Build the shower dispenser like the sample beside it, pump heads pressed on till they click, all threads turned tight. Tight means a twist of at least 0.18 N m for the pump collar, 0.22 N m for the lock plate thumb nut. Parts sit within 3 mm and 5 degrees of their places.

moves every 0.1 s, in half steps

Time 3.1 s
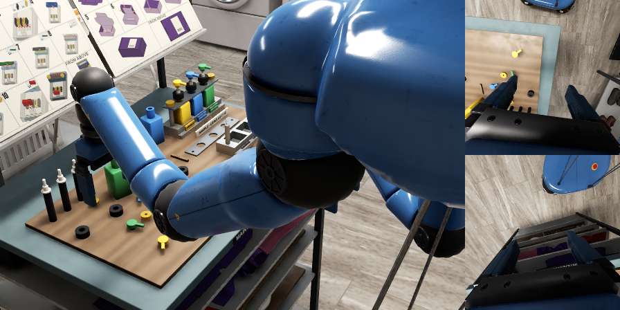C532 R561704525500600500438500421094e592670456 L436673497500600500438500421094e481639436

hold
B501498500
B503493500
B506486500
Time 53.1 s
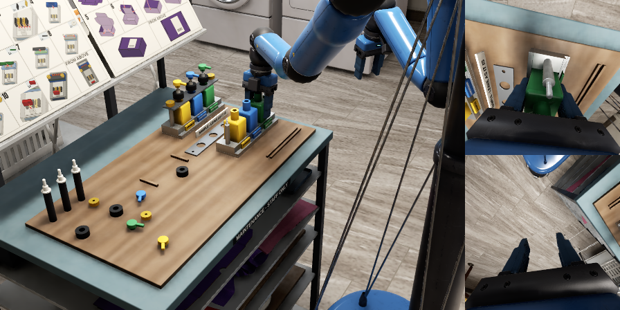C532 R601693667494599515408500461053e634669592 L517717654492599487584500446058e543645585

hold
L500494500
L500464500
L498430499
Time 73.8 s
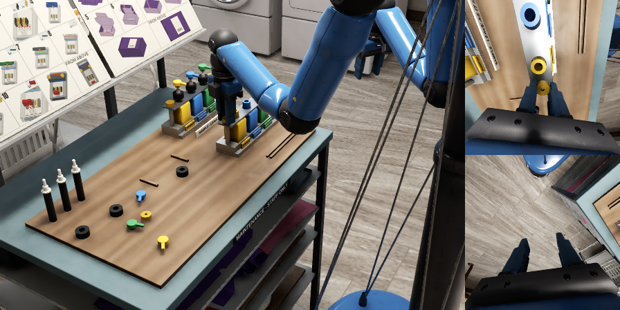C532 R601693667494599515408500461053e634669592 L494702618500600500555499416024e538663554

L503502503500610500500
L503502503502610501500
L504502501502610501500
L504502501500610500500
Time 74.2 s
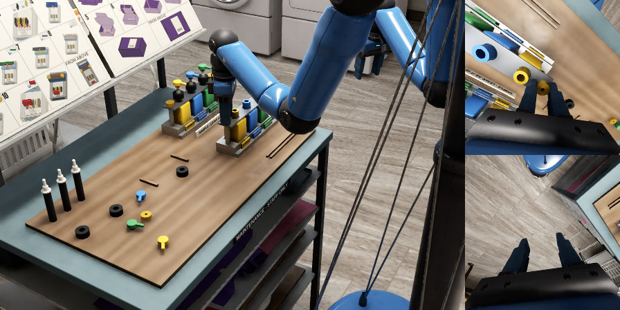C532 R601693667494599515408500461053e634669592 L494702618500600500476500403024e539663554

L504502501500610500500
L502502501501610498500
L502502501501610498500
L502502501500610500500
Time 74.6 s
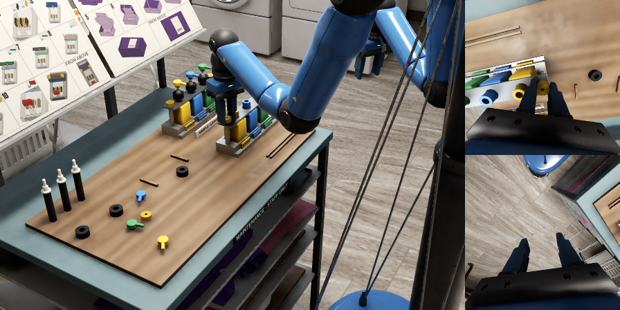C532 R601693667494599515408500461053e634669592 L494702618500600500412500452024e539663554

L502502501500610500500
L502502501501610498500
L502502501501608498500
L500502500500608500500
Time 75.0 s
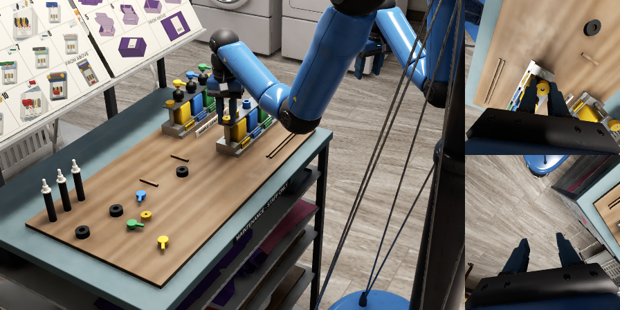C532 R601693667494599515408500461053e634669592 L495702618500600500405500532024e539663554

L500502500500608500500
L500502500500610500500
L500502500500610500500
L500504500500608500500
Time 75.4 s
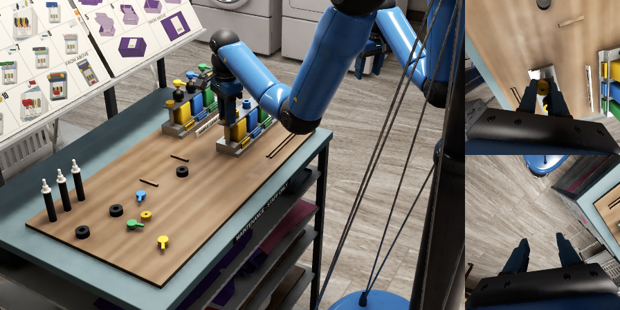C532 R601693667494599515408500461053e634669592 L495702618500600500459500591024e539663554

L500504500500608500500
L499504502500610500500
L499504502500608500500
L499504502500602500510
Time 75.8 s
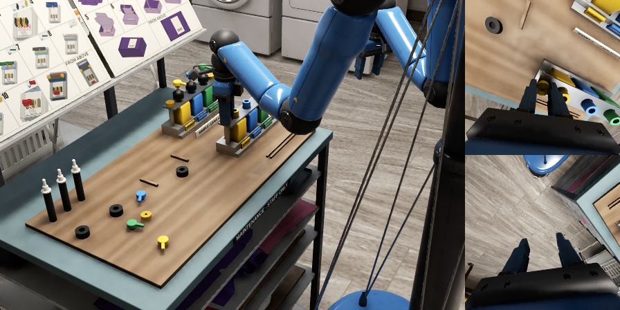C532 R601693667494599515408500461053e634669592 L495702618500600500539500592024e539663554

L499504502500568500506
L499504502500528500500
hold
hold
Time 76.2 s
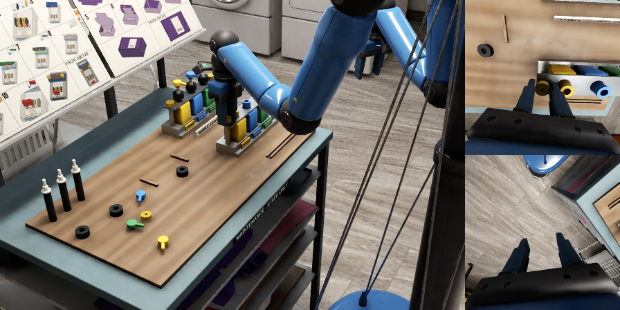C532 R601693667494599515408500461053e634669592 L495702618500600500566500576030e539663554

L499500502500500500500
hold
hold
hold
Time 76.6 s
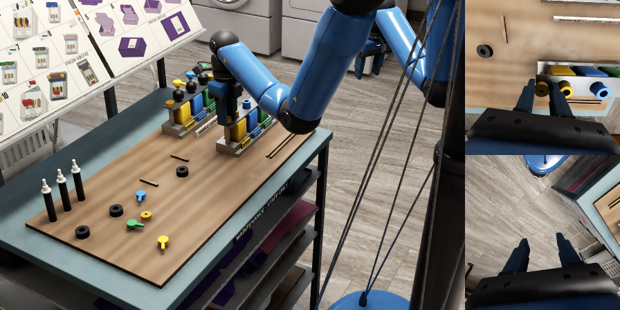C532 R601693667494599515408500461053e634669592 L495702618500600500566500575030e539663554

hold
L500500500500452500500
L500500500500406500500
L500500500500392500500
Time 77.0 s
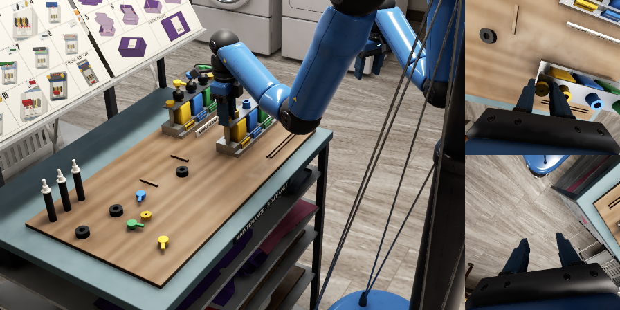C532 R601693667494599515408500461053e634669592 L495702618500600500536500593030e539663554

L500498500500390500500
L501498498500388500500
L501498498500388500500
L500500500500388500500
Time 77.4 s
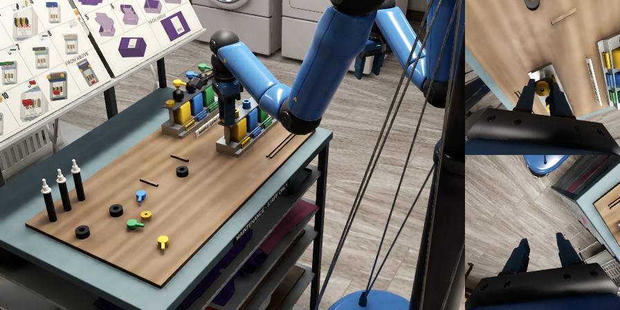C532 R601693667494599515408500461053e634669592 L495702618500600500455500589030e539663554

L500500500500390500500
L500500500500390500500
L500500500500388500500
L500500500500388500500
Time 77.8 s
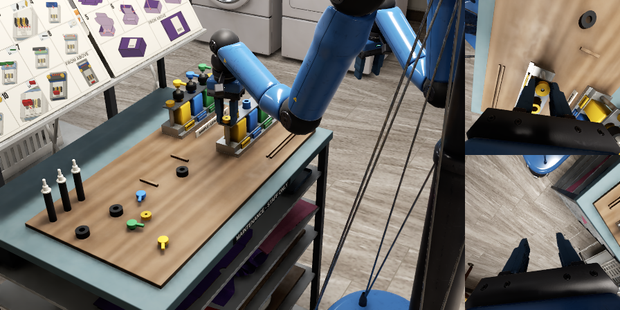C532 R601693667494599515408500461053e634669592 L495702618500600500403500525030e539663554

L500498500500390500500
L500498500501390498500
L500500500501390498500
L500500500500388500500
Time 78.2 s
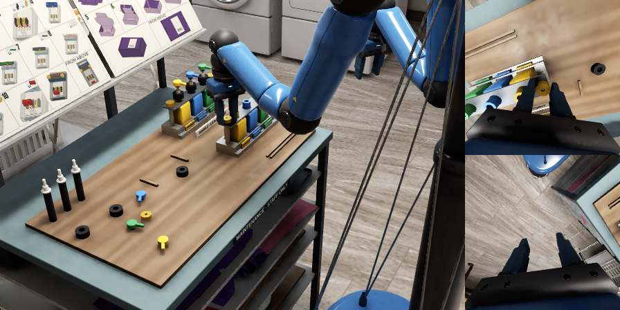C532 R601693667494599515408500461053e634669592 L495702618500600500416500445030e539663554

L500500500500388500500
L501498498500390500500
L501500498500390500500
L500500500500388500500
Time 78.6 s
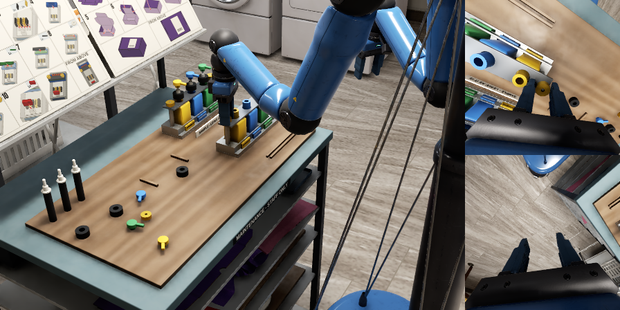C532 R601693667494599515408500461053e634669592 L495702618500600500485500401030e539663554

L500500500500388500500
L500498500500390500500
L502498501500390500500
L500498500500390500500
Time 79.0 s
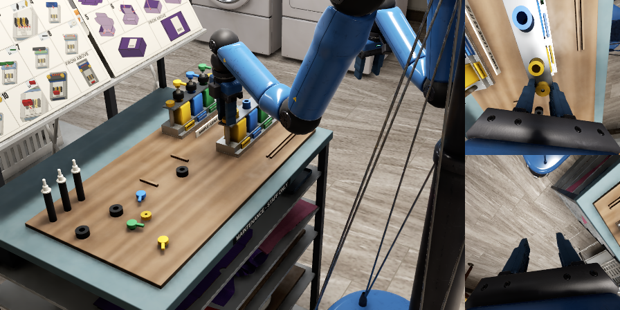C532 R601693667494599515408500461053e634669592 L495702618500600500556500417030e539663554

L500500500500390500500
L500500500500388500500
L500500500500396500486
L500500500500432500500
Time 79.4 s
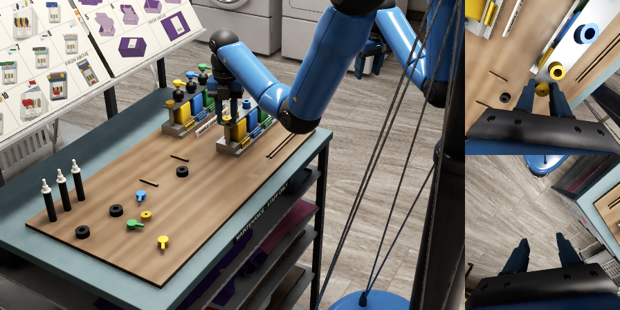C532 R601693667494599515408500461053e634669592 L495702618500600500600500494030e539663554

L500500500500472500500
L500498500500492500500
hold
hold
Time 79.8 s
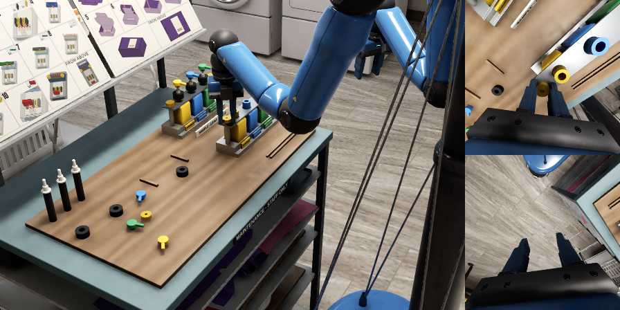C532 R601693667494599515408500461053e634669592 L495702618500600500600500508024e539663554

hold
L501498498500500500490
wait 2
L500498500500548500500
L500498500500594500500
L500498500500610500500
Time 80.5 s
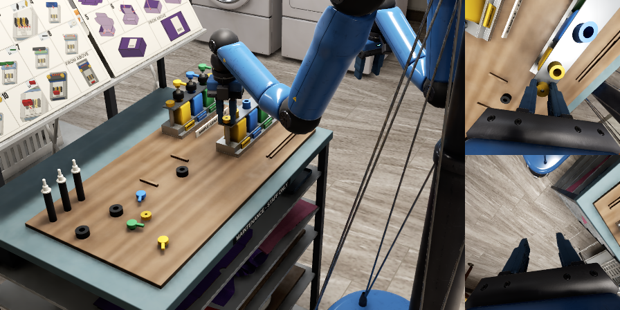C532 R601693667494599515408500461053e634669592 L495702618500600500596500473024e539663554

L500498500500610500500
L500498500500610500500
L500498500500610500500
L500498500500612500500
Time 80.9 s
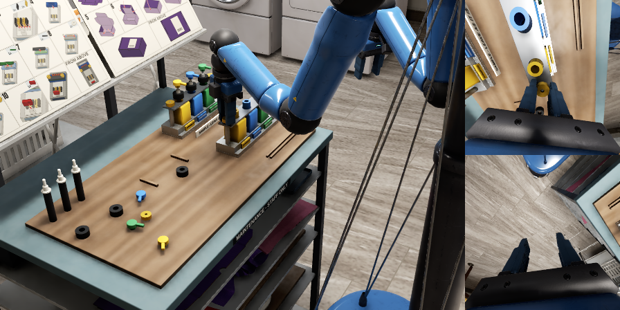C532 R601693667494599515408500461053e634669592 L495702618500600500545500410024e539663554

L500498500500612500500
L499498502500612500500
L499498502500612500500
L499498502500610500500
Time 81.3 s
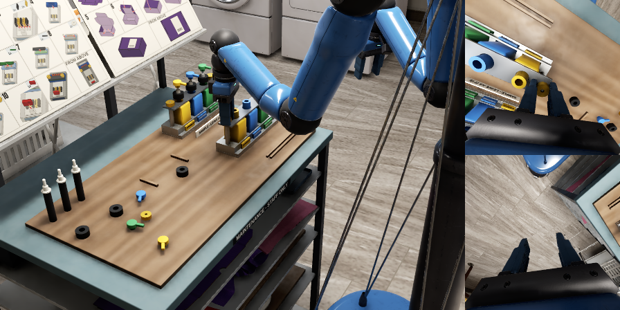C532 R601693667494599515408500461053e634669592 L495702618500600500463500407024e539663554

L499498502500610500500
L499498502501612498500
L499498502500612500500
L499498504500612500500
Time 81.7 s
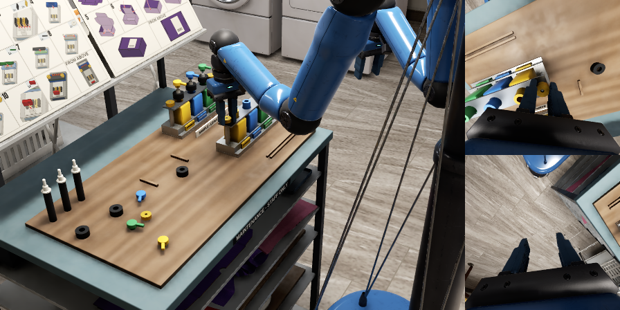C532 R601693667494599515408500461053e634669592 L495702617500600500406500466024e539663554

L501498504500612500500
L501498504500612500500
L501498504500610500500
L501498503500610500500
